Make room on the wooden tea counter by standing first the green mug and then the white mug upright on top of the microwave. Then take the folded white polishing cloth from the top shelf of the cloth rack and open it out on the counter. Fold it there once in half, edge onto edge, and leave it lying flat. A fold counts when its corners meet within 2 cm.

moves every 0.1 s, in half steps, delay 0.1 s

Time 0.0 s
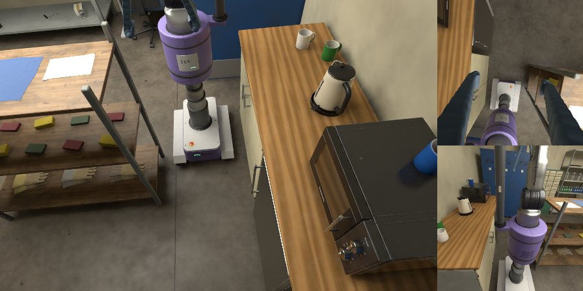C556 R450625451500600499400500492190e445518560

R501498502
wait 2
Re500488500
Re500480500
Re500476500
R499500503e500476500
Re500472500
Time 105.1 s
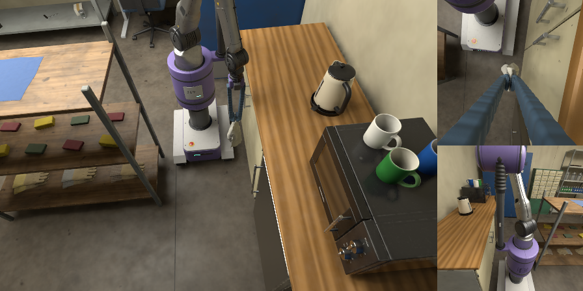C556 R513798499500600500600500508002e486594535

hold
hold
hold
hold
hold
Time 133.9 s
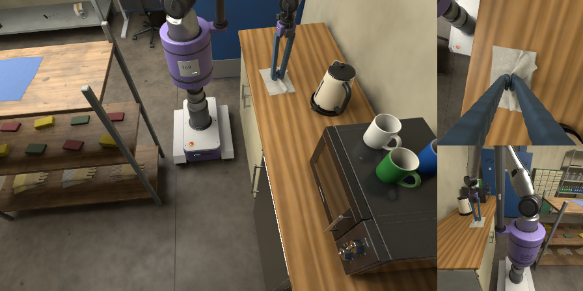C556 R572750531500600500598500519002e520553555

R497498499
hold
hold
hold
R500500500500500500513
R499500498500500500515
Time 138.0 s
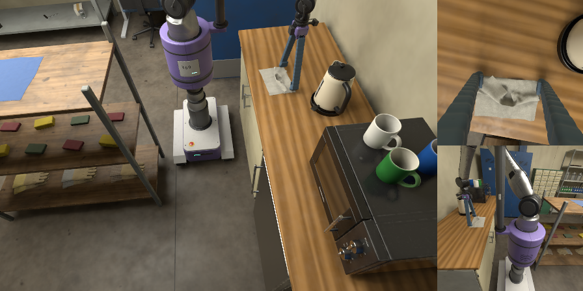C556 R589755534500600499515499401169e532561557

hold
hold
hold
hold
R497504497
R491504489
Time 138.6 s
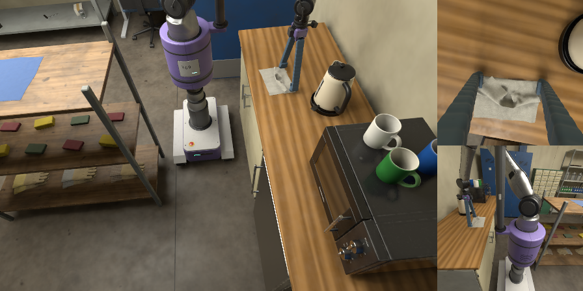C556 R589756534500600500515500401170e532561556

R479504476500502500500
R468504459500504500500
R459504448500504500500
R455504445500504500500
R455504443499504503500
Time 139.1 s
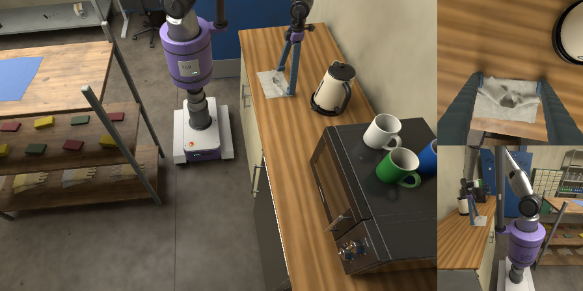C556 R582756524501600500513500401170e527560549

R455504443499506503500
R453504444
R447504446501504502500
R448502452501504502500
R446504459501504502500
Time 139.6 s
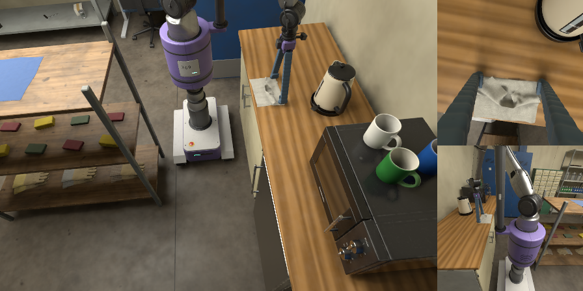C556 R570756509501600500509500400170e520559540

R442504465
R439502473
R438504480
R437504485
R441504488
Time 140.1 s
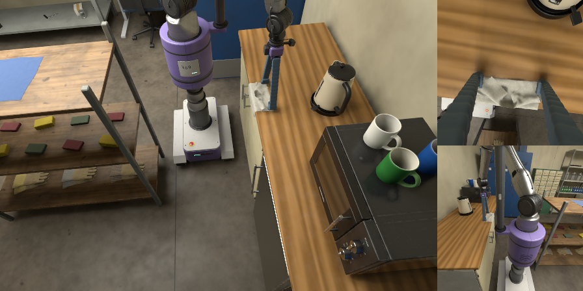C556 R554756501501600499508499400170e511556534

R447502492
R457504496
R467504499
R477504501
hold
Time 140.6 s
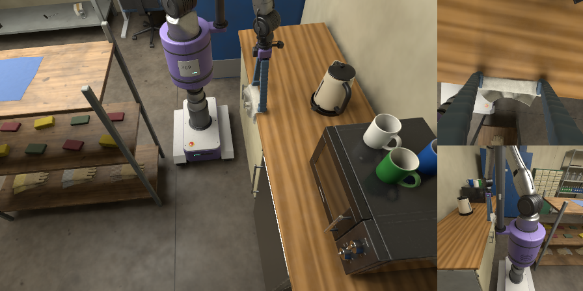C556 R543756499501600499508499400170e506554532

hold
hold
hold
hold
hold
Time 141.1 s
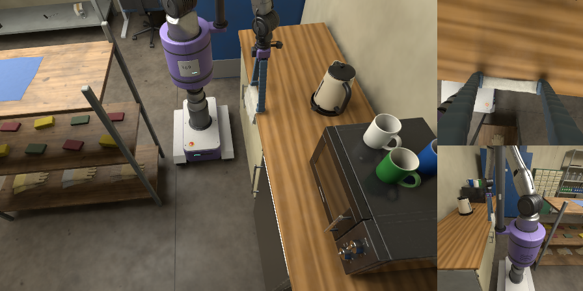C556 R543756499500600499508499400170e507554533

hold
hold
hold
hold
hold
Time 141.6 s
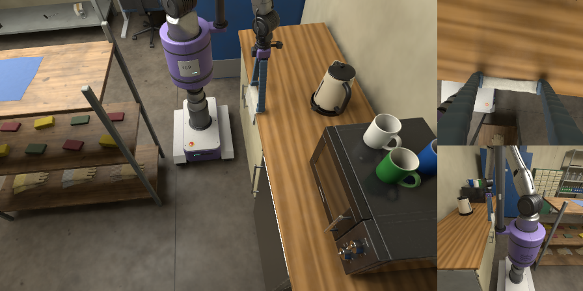C556 R543756499500600499508499400170e507554533

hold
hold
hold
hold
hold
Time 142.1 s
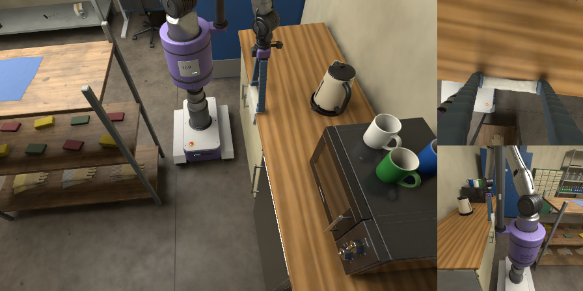C556 R543756499500600499508499400170e507554533

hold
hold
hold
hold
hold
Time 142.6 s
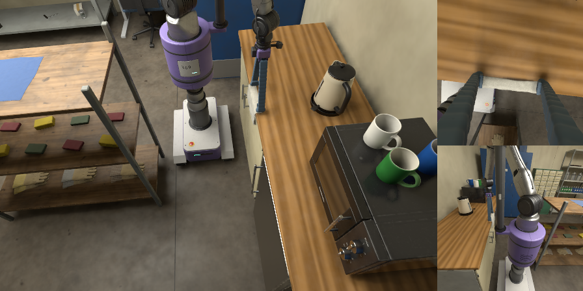C556 R543756499500600499508499400170e507554533

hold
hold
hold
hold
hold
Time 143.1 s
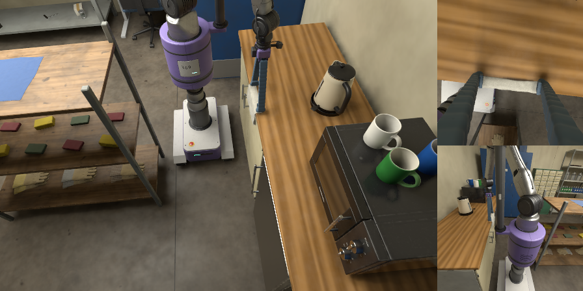C556 R543756499500600499508499400170e507554533

R508504503
R521502504
R541504505
R556504505
R568504507
